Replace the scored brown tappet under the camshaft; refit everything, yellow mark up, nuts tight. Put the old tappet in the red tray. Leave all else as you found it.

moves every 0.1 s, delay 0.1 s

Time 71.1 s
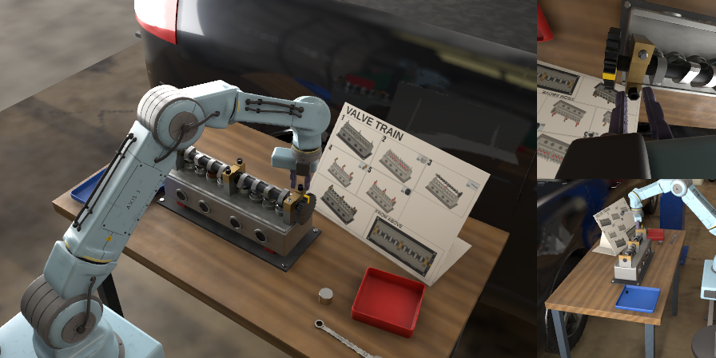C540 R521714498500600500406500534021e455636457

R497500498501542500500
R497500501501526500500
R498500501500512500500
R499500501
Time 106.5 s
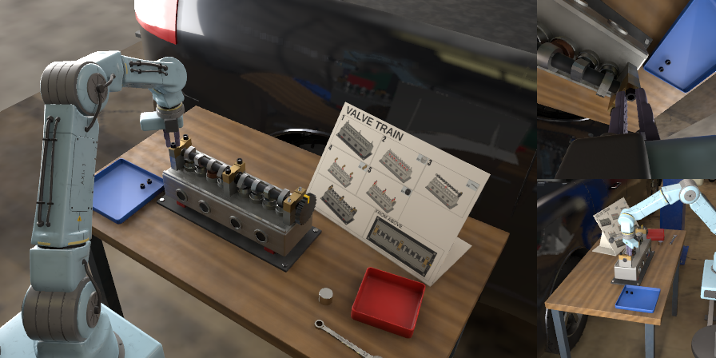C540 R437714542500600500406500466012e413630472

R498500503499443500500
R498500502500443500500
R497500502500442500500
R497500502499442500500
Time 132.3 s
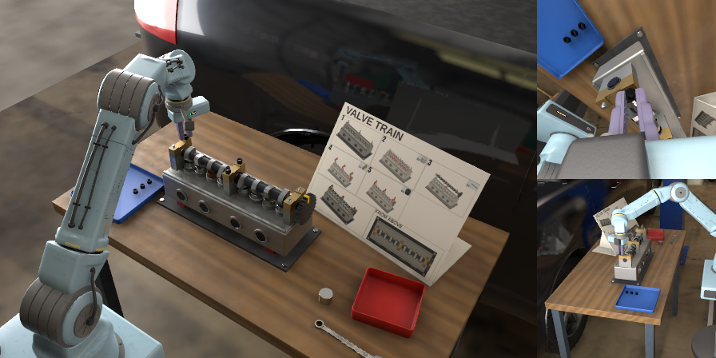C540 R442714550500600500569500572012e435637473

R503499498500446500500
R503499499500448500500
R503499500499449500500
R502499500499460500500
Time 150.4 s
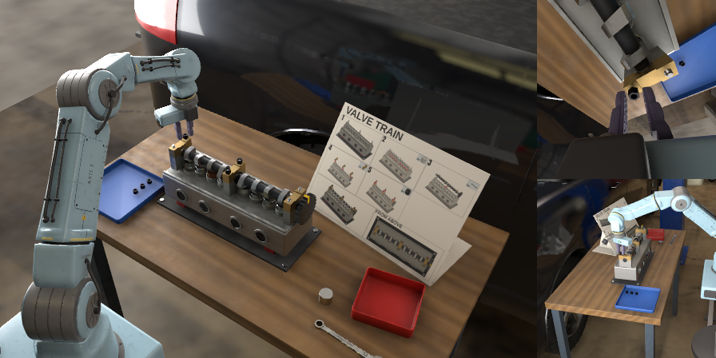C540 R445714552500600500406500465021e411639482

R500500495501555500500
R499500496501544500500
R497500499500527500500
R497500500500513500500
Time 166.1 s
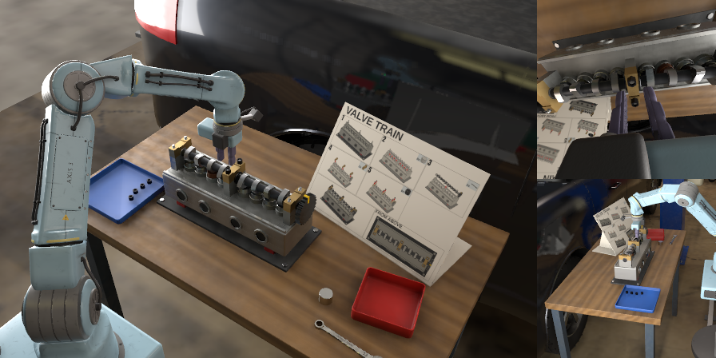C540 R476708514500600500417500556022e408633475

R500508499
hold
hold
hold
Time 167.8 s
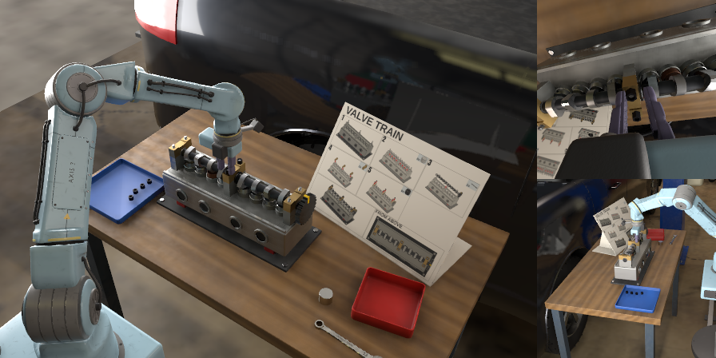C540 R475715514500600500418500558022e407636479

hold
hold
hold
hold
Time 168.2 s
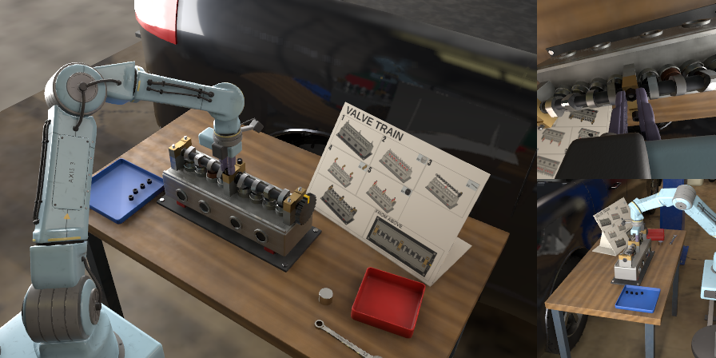C540 R475715514500600500418500558012e407636479

R500500501500487500500
R501500502500464500500
R501500502500448500500
R500500503500444500500
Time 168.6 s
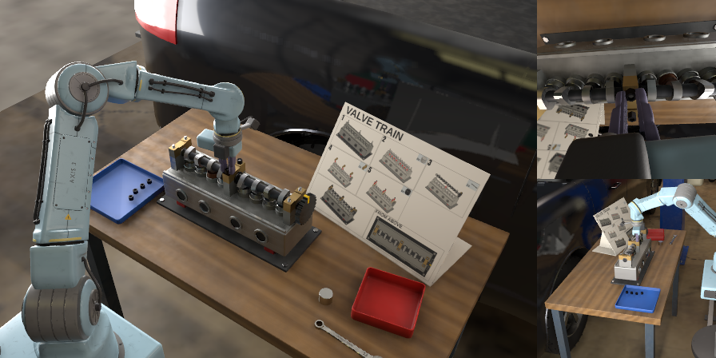C540 R475715515500600500403500526012e411633475

R500500503500443500500
R499500503500442500500
R499500503499443500500
R499500502499444500500
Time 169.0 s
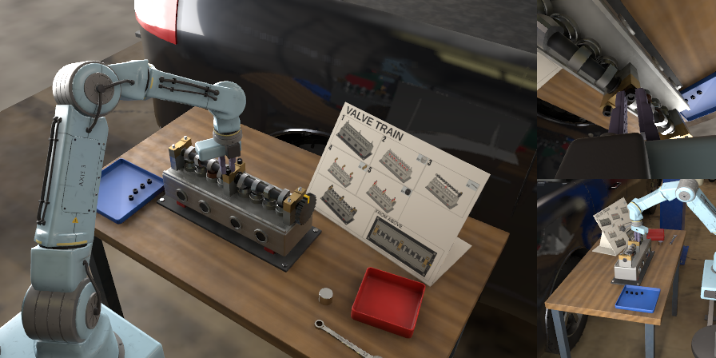C540 R475715516500600500412500452012e417629470

R498500502500444500500
R498500501500443500500
R498499501500443500500
R498499500500444500500
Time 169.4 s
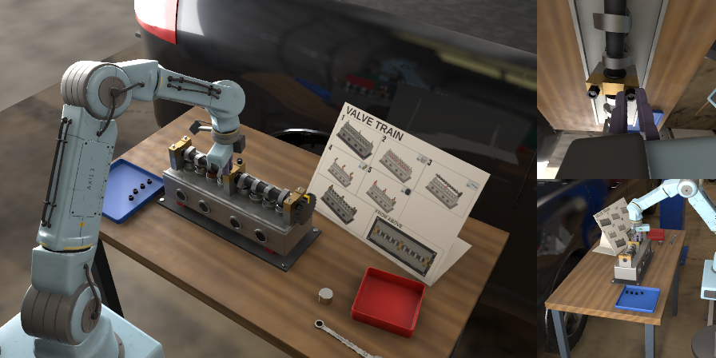C540 R474715517500600500490500400012e425626463

R498499500500443500500
R498499499500443499500
R498499499500443499500
R499499498500443500500
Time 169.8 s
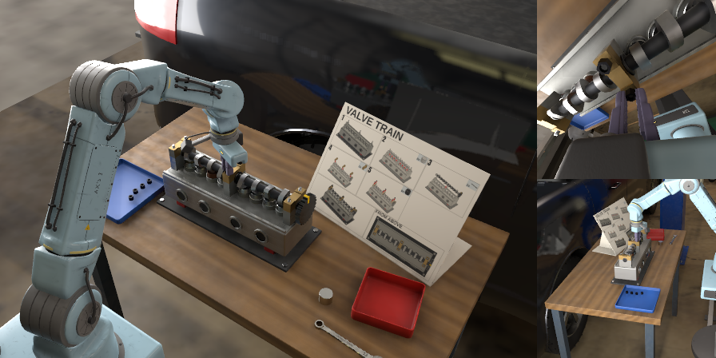C540 R473715516500600500569500427012e430624458

R500499498500442500500
R500499498500444499500
R500499498500445499500
R501499498500446500500
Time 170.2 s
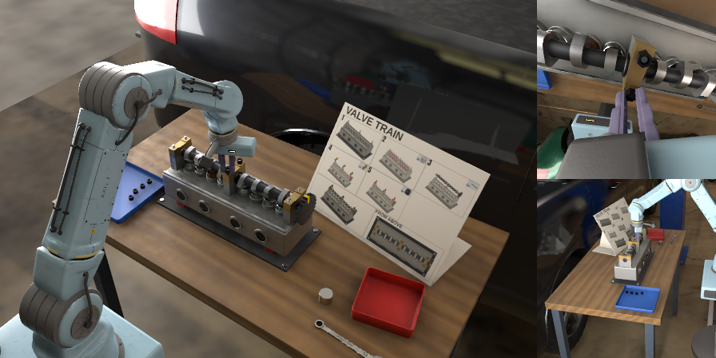C540 R472715515500600500600500495012e434623455

R501499498500446500500
R502499499500446500500
R502499499500446500500
R502499499500445500500
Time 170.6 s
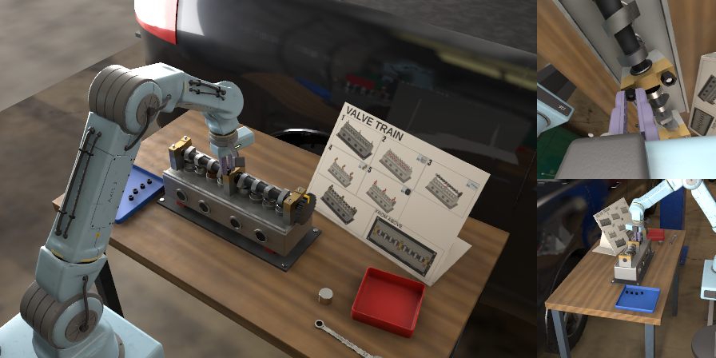C540 R473714514500600500565500576012e441623450

R502499500500451500500
R501499500500471500500
R500499500500490500500
hold
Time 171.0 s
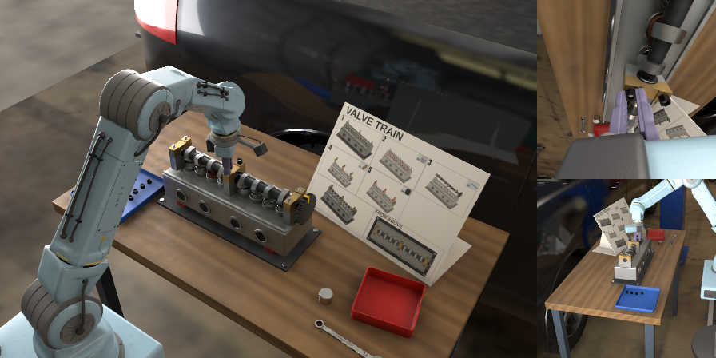C540 R474714514500600500513500599012e444624448

hold
R500499500500500500510
R500499500500500500509
hold
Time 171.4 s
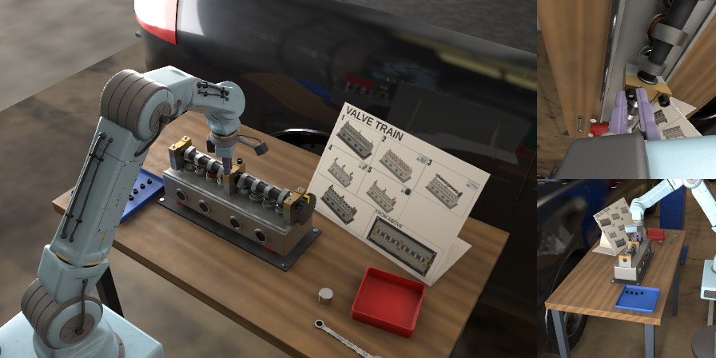C540 R474714514500600500513500599021e444624448

R500500501
R500500500500502500500
R499501499500507500500
R498501497500515500500
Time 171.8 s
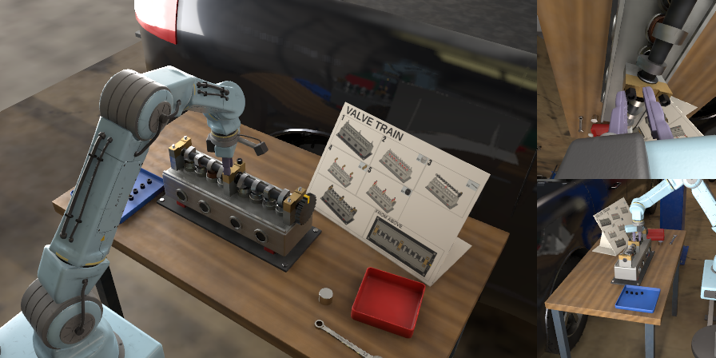C540 R473714513500600500517500598021e444624448

R497501498500531500500
R496500501500546500500e485497508
R496500503500553500500
R496499504501555500500
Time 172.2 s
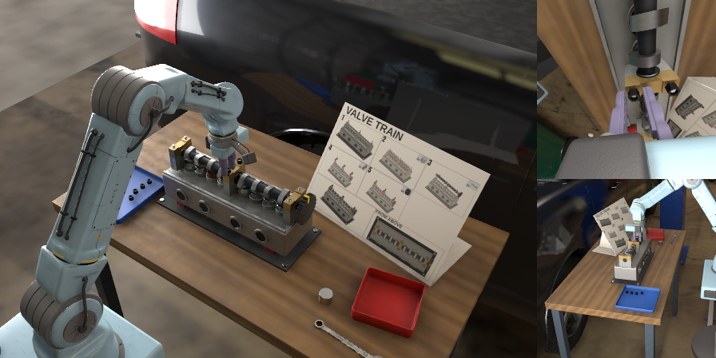C540 R472715514500600500570500571021e439623451

R498500504501556500500
R498500505500556500500
R499500505500555500500
R500500505500555500500
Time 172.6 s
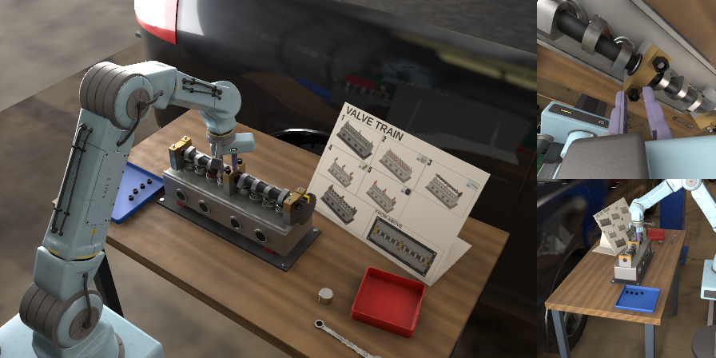C540 R471714515500600500600500505021e435623454

R501500504500555500500
R502500505500555500500
R503500504500556500500
R504500503500555500500
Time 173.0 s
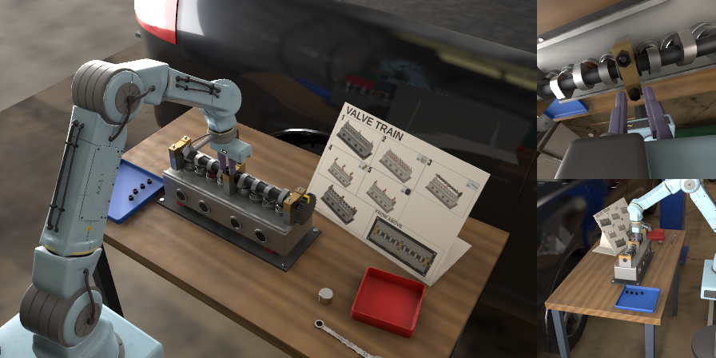C540 R472714517500600500571500429021e430624459

R505501502500555500500
R505500501500555500500
R505500500501556500500
R504500499501555500500
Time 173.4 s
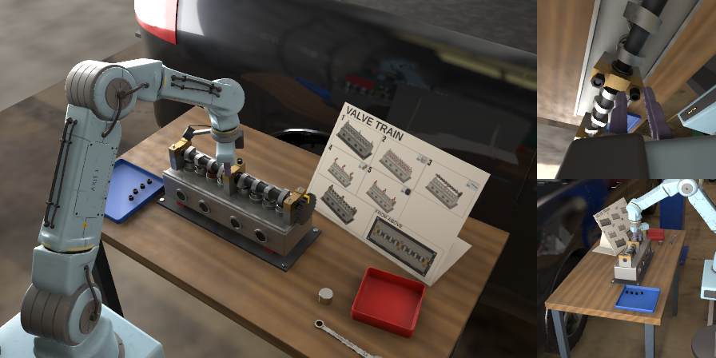C540 R474714518500600500495500400021e425626464

R504500498500556500500e486507514
R504500498500555500500e485508514
R503500497501554500500e486507512
R503500495501554500500
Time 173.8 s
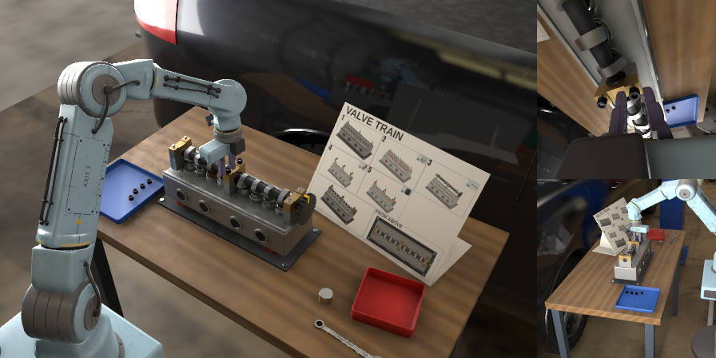C540 R476715517501600500422500437021e419629469

R502500495500555500500
R501500496500555501500
R499500495501555500500
R499500495500552500500
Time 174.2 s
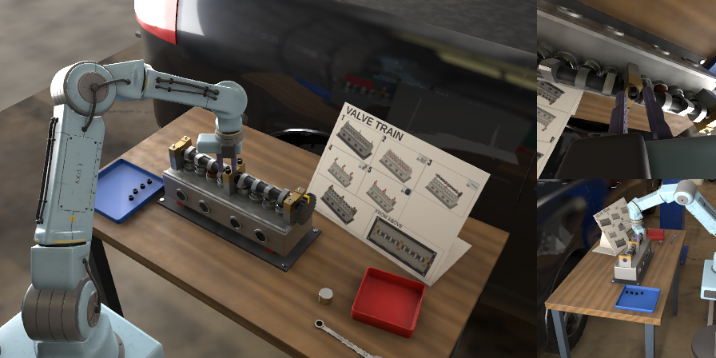C540 R476714515500600500401500516021e413632474

R497501498500538500500
R497501501500521500500
R497500500500509500500
hold
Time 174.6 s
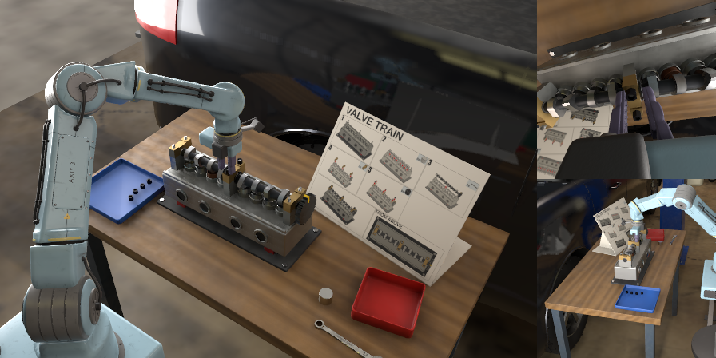C540 R475715514500600500420500560021e407636479

R499500500500500500500
hold
R499500501500500500479
hold
hold
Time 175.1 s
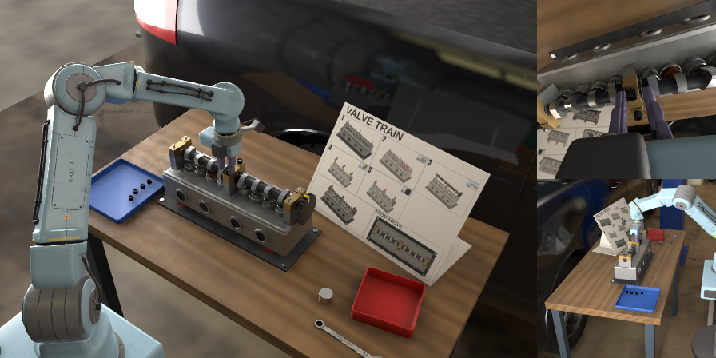C540 R475715514500600500421500561019e407636479

hold
hold
hold
R500500501500495500500
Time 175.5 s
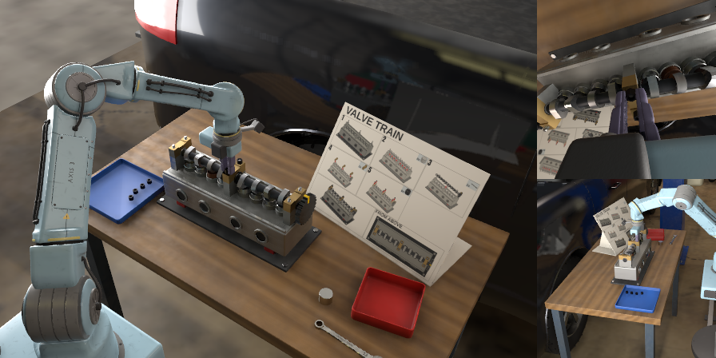C540 R475715514500600500421500561012e407636479

R500500501500475500500
R501500502500454500500
R501500503500444500500
R500500503500441500500
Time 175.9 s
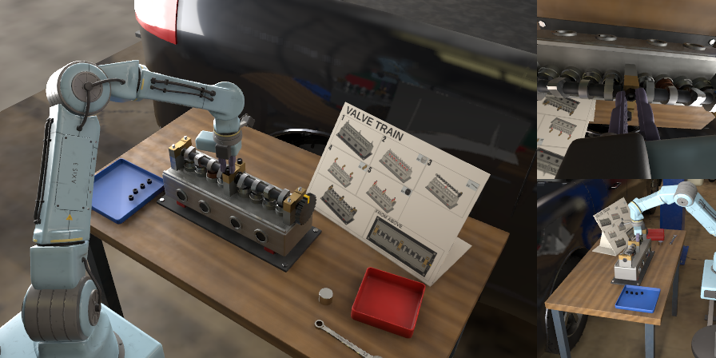C540 R475714515501600500400501509012e412632474

R499500503499442500500
R499500503499443500500
R498500503499443500500
R498500502500442500500
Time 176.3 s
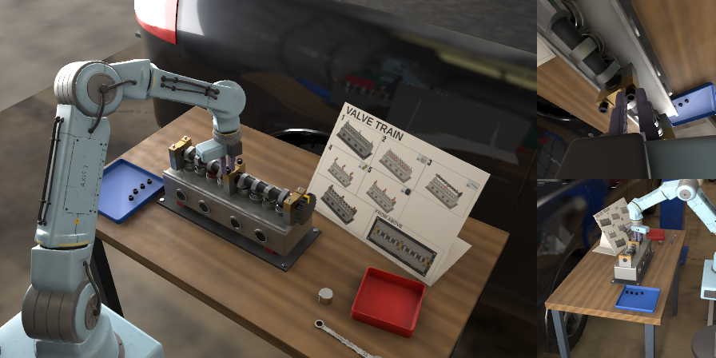C540 R475714516501600500422500437012e418629469

R498500502500442500500
R497500501499443500500
R497500501499442500500
R497500500499442500500
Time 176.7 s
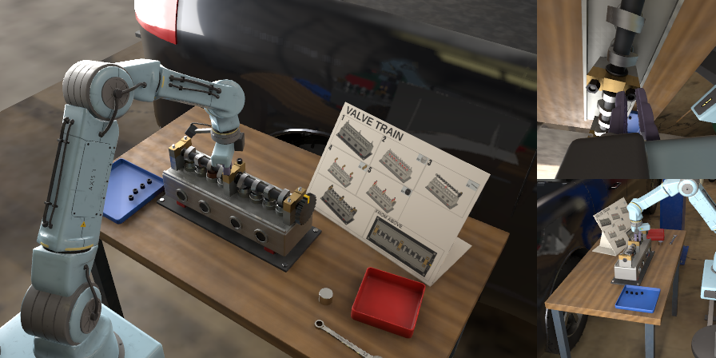C540 R474714517500600500498500400012e424626464

R498500500500442500500
R498500499500443500500
R498500499500442500500
R499500498500442500500
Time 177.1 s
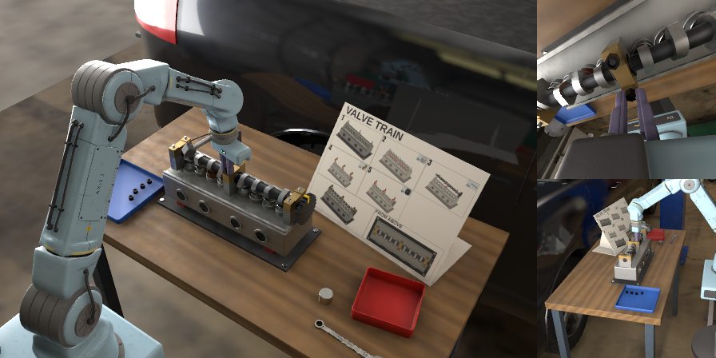C540 R472714516500600500582500443012e431624458

R499500498500443500500
R500500498500445500500
R500500498500445500500
R501500498499445500500
